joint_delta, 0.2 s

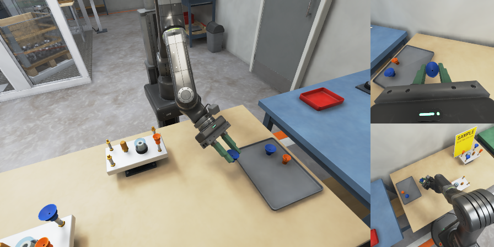R joints 12 38 94 98 30 60, 646 -1 992, 78 34 -53, 40 -92 0, 32. Torso joints 489. Base. Camera 960 -266 1479, -71 25 -66, 39 92 -6

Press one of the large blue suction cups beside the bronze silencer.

R550464530493495512498 B500500500
